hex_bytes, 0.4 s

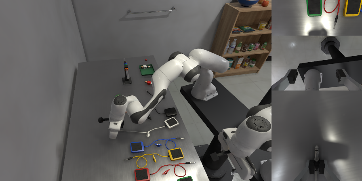R -153 949 647, -22 98 2, 7 0 100, 9. L 417 772 350, 0 100 0, -16 0 99, 80. Camera 974, -1 69 73, 100 1 0

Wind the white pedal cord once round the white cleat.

73269581E81F652715FFB7FF7FF8008008007FF00D
